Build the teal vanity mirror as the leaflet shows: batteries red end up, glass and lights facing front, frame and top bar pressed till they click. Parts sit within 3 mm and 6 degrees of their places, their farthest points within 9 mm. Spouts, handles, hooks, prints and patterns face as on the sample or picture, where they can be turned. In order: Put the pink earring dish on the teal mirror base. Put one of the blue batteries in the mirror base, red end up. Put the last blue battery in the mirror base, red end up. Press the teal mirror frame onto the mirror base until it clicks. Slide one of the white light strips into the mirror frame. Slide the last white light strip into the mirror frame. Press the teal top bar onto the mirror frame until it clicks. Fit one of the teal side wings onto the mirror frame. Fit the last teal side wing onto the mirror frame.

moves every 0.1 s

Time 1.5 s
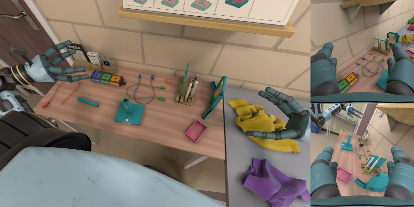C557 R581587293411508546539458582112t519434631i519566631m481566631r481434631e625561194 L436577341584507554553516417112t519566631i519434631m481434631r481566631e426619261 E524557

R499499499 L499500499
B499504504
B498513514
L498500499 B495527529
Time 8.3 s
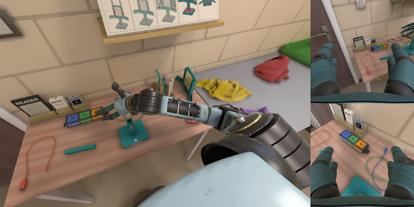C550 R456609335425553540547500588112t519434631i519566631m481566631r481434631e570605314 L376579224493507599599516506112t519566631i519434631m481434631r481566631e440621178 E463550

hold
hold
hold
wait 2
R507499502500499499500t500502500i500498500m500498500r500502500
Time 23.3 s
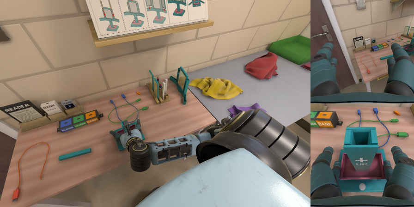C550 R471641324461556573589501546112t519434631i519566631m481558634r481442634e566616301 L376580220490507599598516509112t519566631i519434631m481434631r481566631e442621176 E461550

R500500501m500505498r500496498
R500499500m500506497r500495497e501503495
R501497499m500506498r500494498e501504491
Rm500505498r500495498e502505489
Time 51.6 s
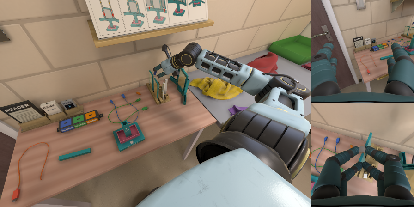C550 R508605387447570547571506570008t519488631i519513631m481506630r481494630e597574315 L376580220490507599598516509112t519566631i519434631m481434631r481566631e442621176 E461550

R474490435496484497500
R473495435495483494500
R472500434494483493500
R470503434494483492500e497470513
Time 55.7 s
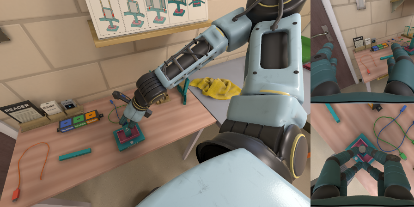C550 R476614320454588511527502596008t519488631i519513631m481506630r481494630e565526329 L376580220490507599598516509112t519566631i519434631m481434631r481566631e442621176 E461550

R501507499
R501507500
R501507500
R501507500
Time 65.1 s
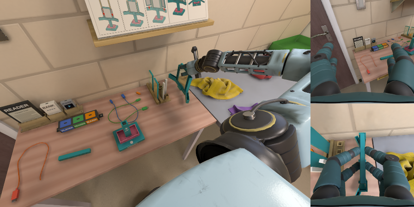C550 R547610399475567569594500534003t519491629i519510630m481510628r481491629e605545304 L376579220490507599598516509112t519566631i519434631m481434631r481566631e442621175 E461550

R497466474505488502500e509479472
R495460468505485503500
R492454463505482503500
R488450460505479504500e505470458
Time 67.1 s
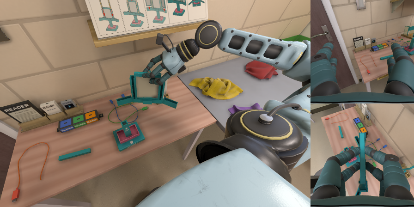C550 R497578342424565500500500600003t518491629i519510630m481510628r481491629e605550305 L376579220489507599598516509112t519566631i519434631m481434631r481566631e442621175 E461550

R454509462501475498500
R457509464501476498500
R461509468501478499500
R465509471501480499500
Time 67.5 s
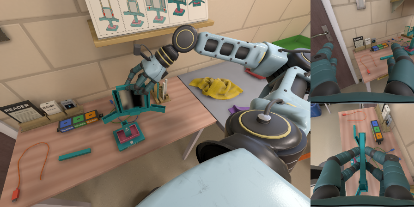C550 R483581330429567481475500597003t518491629i519510630m481510628r481491629e595556320 L376580220489507599598516509112t519566631i519434631m481434631r481566631e442621175 E461550

R471509475501483499500
R476508480501486499500
R482507484501489499500
R487506489501491500500
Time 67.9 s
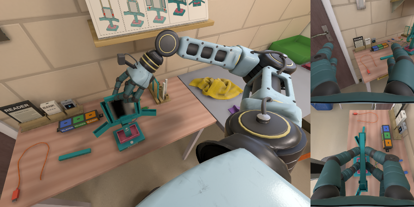C550 R474584323434569470459499591003t518491629i519510630m481510628r481491629e585561328 L376580220490507599598516509112t519566631i519434631m481434631r481566631e442621175 E461550

R492504492
R497502495500497500500
hold
hold
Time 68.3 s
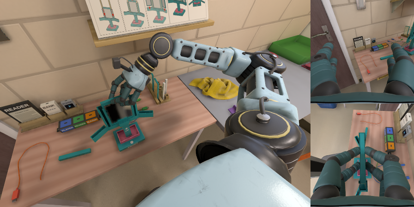C550 R472586322435569467454499589003t518491629i519510630m481510628r481491629e582563329 L376580220490507599598516509112t519566631i519434631m481434631r481566631e442621175 E461550

hold
hold
Rt500525485
R501499500
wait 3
R502499499
R502500500
R502502500
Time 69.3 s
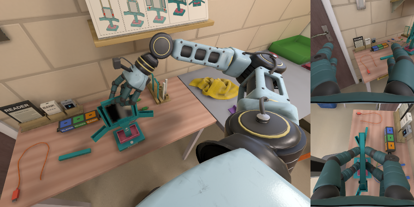C550 R472586322435569467454499589003t518491629i519510630m481510628r481491629e582563329 L376580220490507599598516509112t519566631i519434631m481434631r481566631e442621175 E461550

R502503501
R502503501
R502504501
R501504500
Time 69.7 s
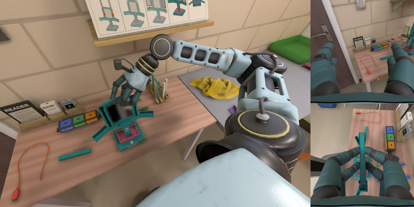C550 R473587322435569467454499589003t518491629i519510630m481510628r481491629e583563329 L376580220490507599598516509112t519566631i519434631m481434631r481566631e442621175 E461550

R501505499
R501505499
R501505499
R501505500
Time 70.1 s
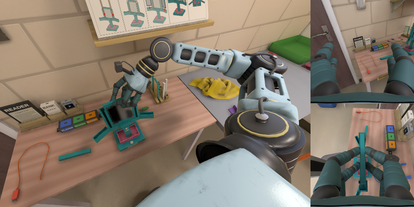C550 R473589322435569467454499589003t518491629i519510630m481510628r481491629e583563329 L376580220490507599598516509112t519566631i519434631m481434631r481566631e442621175 E461550

R501505499
R501506499
R501506499
R501505499
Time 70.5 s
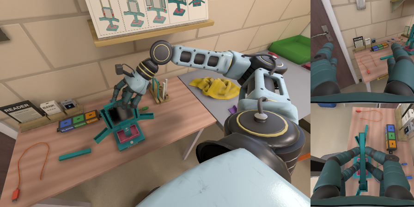C550 R473591322435569467454499589003t518491629i519510630m481510628r481491629e583564328 L376580220490507599598516509112t519566631i519434631m481434631r481566631e442621175 E461550

Rt500524486i500459466
R501499499
hold
hold
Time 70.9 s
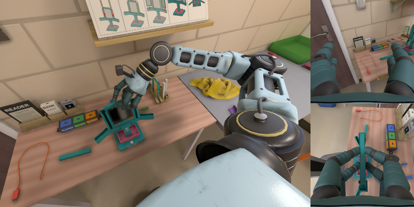C550 R473591322435569467454499589003t518491629i519510630m481510628r481491629e583564329 L376580220490507599598516509112t519566631i519434631m481434631r481566631e442621176 E461550

R501499500
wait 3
R501501500
R501503500
R501505500
R501507500
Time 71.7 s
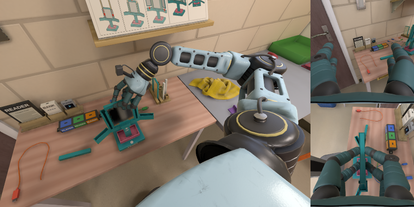C550 R473592323435569467454499589003t519491629i519510630m481510628r481491629e583564329 L376580220490507599598516509112t519566631i519434631m481434631r481566631e442621176 E461550

R501509500
R501511500
R501513500
R501514500t500526483i500461469m500466475r500534474
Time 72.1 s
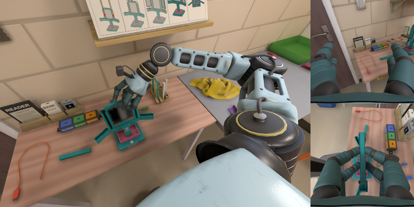C550 R472592323434568468454498589003t519491629i519510630m481510628r481491628e583564329 L376580220490507599598516509112t519566631i519434631m481434631r481566631e442621177 E461550

R501513500
R501511500
R501500502
hold
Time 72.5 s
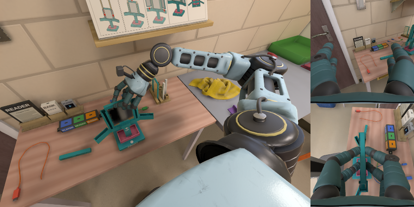C550 R472592323434568468454498589003t519491629i519510630m481510628r481491628e583564329 L376580220490507599598516509112t519566631i519434631m481434631r481566631e442621177 E461550

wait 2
R501501501
hold
R501500500t500514493i500477488m500481490r500519490
R501497500t501500500i500499500m500499500r500499500
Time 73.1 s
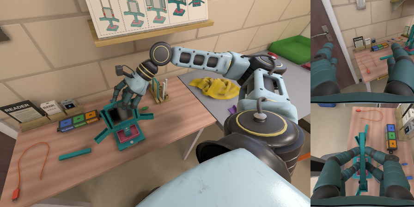C550 R472592323435569467454499589003t519491629i519510630m481510628r481491628e583564329 L376580220490507599598516509112t519566631i519434631m481434631r481566631e442621176 E461550

R501496500t500498500i500502500m500502500r500498500
R501496500t500496500i500504500m500504500r500496500
Ri500504500m500504500 L501500499
hold
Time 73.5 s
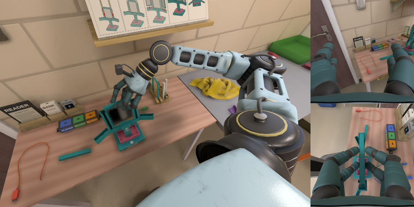C550 R473591323435569467454499589011t519487630i519514631m481514629r481487629e583564329 L376579220490507599598516509112t519566631i519434631m481434631r481566631e442621175 E461550

Rt500499500i500502500m500500499
Rt500497501i500504500m500501501r500497501
Rt500496501m500503501r500496501
R502496500t500496501m500504502r500496502
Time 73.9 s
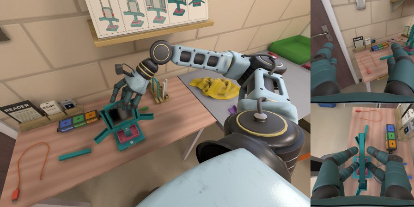C550 R473591323435569467454499589017t519484630i519517631m481515629r481485629e583564329 L376580220490507599598516509112t519566631i519434631m481434631r481566631e442621175 E461550

R503490500t500497501i500502500r500496502
R506482502m500503501
R510475504500502500500
R517474508500506500500m500501501
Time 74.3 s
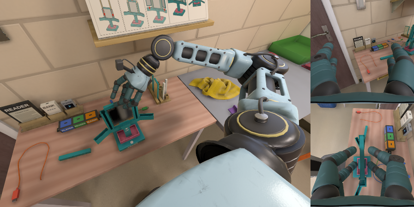C550 R474588323435569467454499589021t519481631i519519631m481519631r481481631e584563328 L376580220490507599598516509112t519566631i519434631m481434631r481566631e442621176 E461550

R526477514500513500500
R533484520500519500500
R538491524500523500500
R539498528500525499500
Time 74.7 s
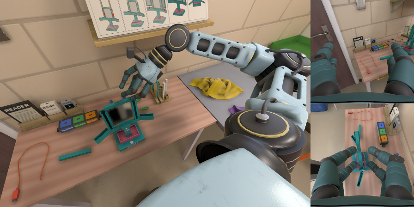C550 R482581329431569479470499595022t519481631i519519631m481519631r481481631e593557321 L376580220490507599598516509112t519566631i519434631m481434631r481566631e442621176 E461550

R537503530500525499500
R534507531500526499500
R531511533500526500500
R528515533500526500500
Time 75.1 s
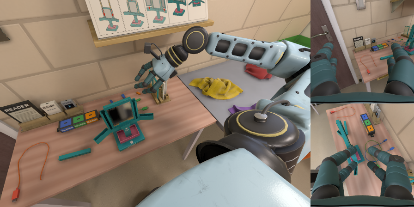C550 R493582339428569498497500600022t519481631i519519631m481519631r481481631e603550310 L376580220490507599598516509112t519566631i519434631m481434631r481566631e442621176 E461550

R526518535500526500500
R524522535500526500500
R522524536500526500500
R521526536500527500500e503494493
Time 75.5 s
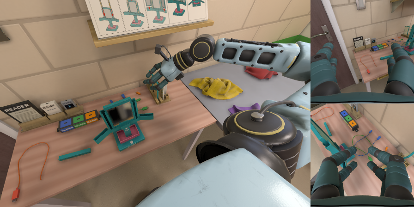C550 R501589351430569518525500597022t519481631i519519631m481519631r481481631e606546303 L376580220490507599598516509112t519566631i519434631m481434631r481566631e442621176 E461550

R520527537500527500500
R519528537501527501500
R519529538501526501500
R519529538501526500500
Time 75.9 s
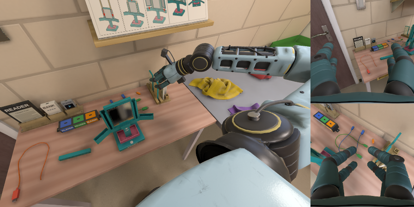C550 R507597363437569537551500586022t519481631i519519631m481519631r481481631e606545304 L376580220490507599598516509112t519566631i519434631m481434631r481566631e442621176 E461550

R519527537501526500500
R518525535500525500500
R516522533501523500500
R514520529501520500500
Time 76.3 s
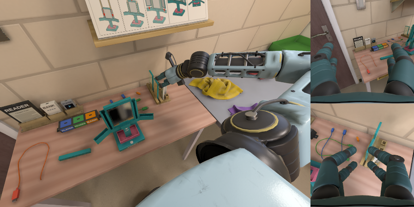C550 R513606374449569552571501570022t519481631i519519631m481519631r481481631e604548307 L376580220490507599598516509112t519566631i519434631m481434631r481566631e442621176 E461550

R512517525501517500500
R509514520500514500500
R506510515500511500500
R504507510500508500500
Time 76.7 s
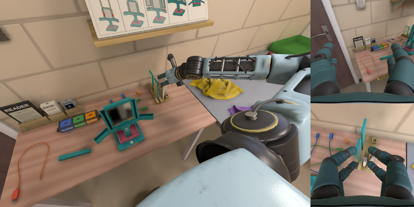C550 R516611381458568559582501558022t519481631i519519631m481519631r481481631e602551310 L376580220490507599598516509112t519566631i519434631m481434631r481566631e442621176 E461550

R502504505
hold
hold
hold
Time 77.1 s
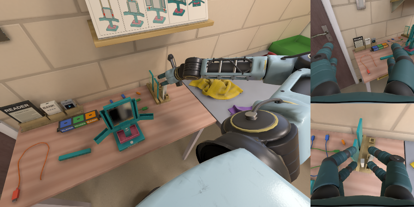C550 R517612383460568561584500554022t519481631i519519631m481519631r481481631e602552312 L376580220490507599598516509112t519566631i519434631m481434631r481566631e442621176 E461550

hold
R499503501501501500500
R498507503501502500500
R497511505501503500500
R497513506501503500500
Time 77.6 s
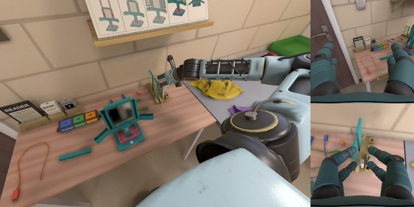C550 R517613384461568562585500553022t519481631i519519631m481519631r481481631e601553313 L376580220490507599598516509112t519566631i519434631m481434631r481566631e442621176 E461550

R497512505
R498510503500502500500t500505500i500495500m500494500r500506500
R499506502
R500504501t500505500m500494500
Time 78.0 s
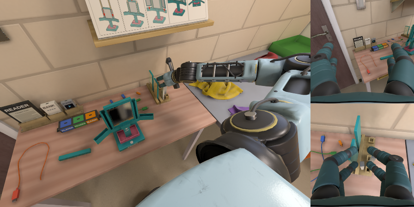C550 R516617385463568563586500551016t519484631i519516631m481516631r481484631e599555315 L376580220490507599598516509112t519566631i519434631m481434631r481566631e442621175 E461550

Rt500505500i500495500m500494500r500506500
Rt500505500i500495500m500494500r500506500
Rt500505500m500494500r500506500
Rt500505500i500495500m500499499r500501499
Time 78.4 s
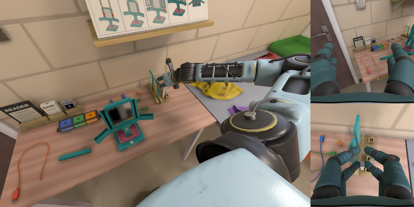C550 R516618386463568563586500551005t519490631i519511631m481512632r481488632e599556315 L376580220490507599598516509112t519566631i519434631m481434631r481566631e442621176 E461550

Rt500505500i500495500
Rt500504500i500495500
Ri500495500
R500498499t500502498i500496498m500494498r500506498
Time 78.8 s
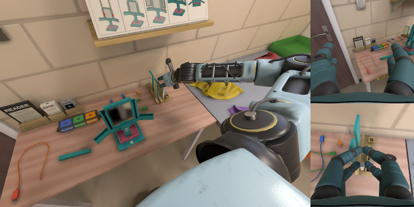C550 R516618386463568563586500551000t519494632i519507632m481512631r481488631e599556315 L376580220490507599598516509112t519566631i519434631m481434631r481566631e442621176 E461550

R500495499t500503498m500493498r500507498
R500491499
R501486499
R501482499
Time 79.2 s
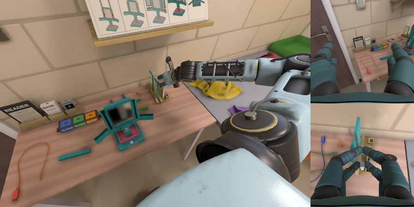C550 R516615386463568563586500551000t519494631i519507631m481511631r481489631e599555315 L376580220490507599598516509112t519566631i519434631m481434631r481566631e442621176 E461550

R501481499
R500482499
R500487499
hold
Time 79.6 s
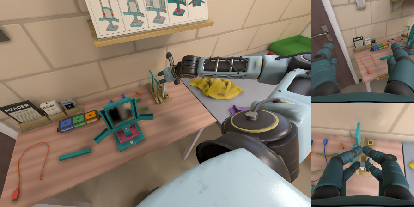C550 R516611386463568563586500551000t519494631i519507631m481511631r481489631e600554314 L376580220490507599598516509112t519566631i519434631m481434631r481566631e442621176 E461550

R500496499
hold
hold
R500495494500498499500
R499492489500495499500
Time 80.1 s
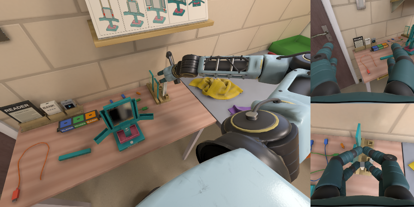C550 R515609385463568563586500551000t519494631i519507631m481511631r481489631e600554313 L376580220490507599598516509112t519566631i519434631m481434631r481566631e442621175 E461550

R497487480499491499500
R494483473499488499500
R489477464499483499500
R485472458499480500500
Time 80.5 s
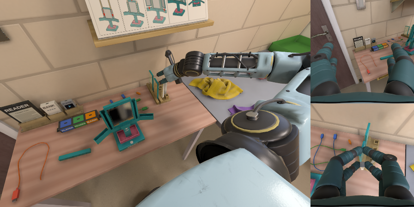C550 R513604377455569557578499562000t519494631i519507631m481511631r481489631e603550310 L376580220490507599598516509112t519566631i519434631m481434631r481566631e442621176 E461550

R479467452500476500500
R473463450500475501500
R468461449501474501500
R465459451501474502500e501503499
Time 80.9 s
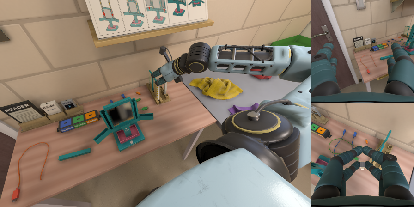C550 R506594364444569546563499578000t519494631i519507631m481511631r481489631e605546305 L376580220490507599598516509112t519566631i519434631m481434631r481566631e442621176 E461550

R462459453501474503500
R460458455501474504500
R457457457501474504500
R456457459501474504500
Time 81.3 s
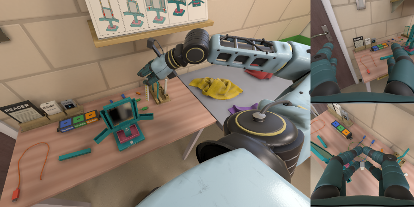C550 R492580348430566528537499593000t519494631i519507631m481511631r481489631e603549308 L376580220490507599598516509112t519566631i519434631m481434631r481566631e442621176 E461550

R453457462501474505500
R452458464501474506500
R450460466501474506500
R451462468501474505500
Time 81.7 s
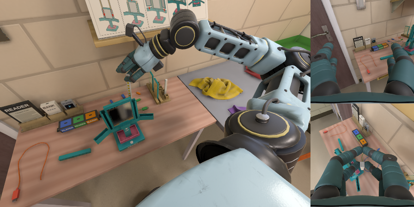C550 R477568337422562508510499599000t519494631i519507631m481511631r481489631e594556321 L376580220489507599598516509112t519566631i519434631m481434631r481566631e442621176 E461550

R452466469500473504500
R455471469500473503500e441514535
R460477469500474501500
R466481468500475499500
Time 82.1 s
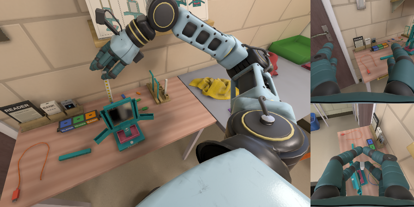C550 R464560329421561489485500599000t519494631i519507631m481511631r481489631e576561333 L376580220489507599598516509112t519566631i519434631m481434631r481566631e442621175 E461550

R474486468501477497500
R481490470502480495500
R487494472502483495500
R492496476502487495500t500502499
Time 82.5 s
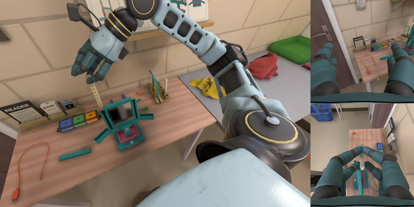C550 R457556318430565471461499592000t519494631i519507631m481511631r481489631e561561338 L376580220489507599598516509112t519566631i519434631m481434631r481566631e442621176 E461550

R496499481502490496500
R499500486502493496500
hold
hold
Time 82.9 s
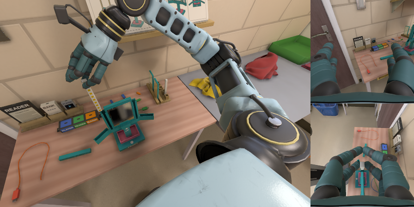C550 R456556314435568467454500589000t519494631i519507631m481511631r481489631e556561339 L376580220490507599598516509112t519566631i519434631m481434631r481566631e442621176 E461550

hold
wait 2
R502501500
R502502500
R503503500
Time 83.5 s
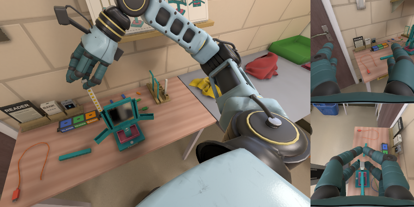C550 R456557314435568467454500589000t519494631i519507631m481511631r481489631e556561339 L376580220490507599598516509112t519566631i519434631m481434631r481566631e442621176 E461550

R504504500
R504504501
R504504501
R503504501
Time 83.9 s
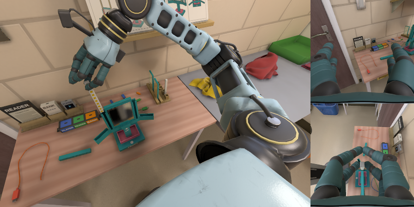C550 R457558314435568467454500589000t519494631i519507631m481511631r481489631e557561339 L376580220490507599598516509112t519566631i519434631m481434631r481566631e442621176 E461550

R502505500
R502505499
R501505499
R501505499
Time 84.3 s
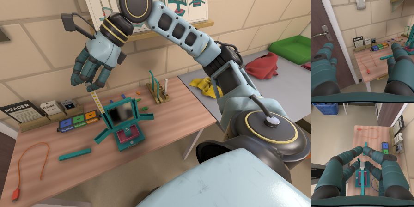C550 R457560314435568467454500589000t519494631i519507631m481511631r481489631e558562338 L376580220490507599598516509112t519566631i519434631m481434631r481566631e442621176 E461550

R501505500
R501504500
hold
hold
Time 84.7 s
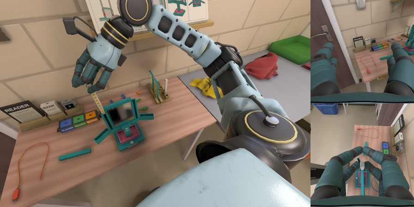C550 R457561314435568467454500589000t519494631i519507631m481511631r481489631e558563338 L376580220490507599598516509112t519566631i519434631m481434631r481566631e442621176 E461550

hold
hold
R501507499
R501516499
R502527499
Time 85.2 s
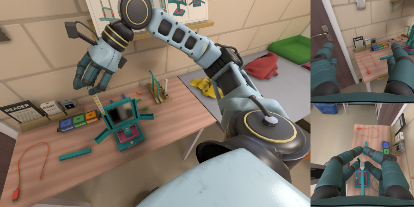C550 R457564314435568467454500589000t519494631i519507631m481511631r481489631e559563338 L376580220490507599598516509112t519566631i519434631m481434631r481566631e442621176 E461550

R502536500500501500500
R502542500t500501499
R502544500i500497498
R502542499
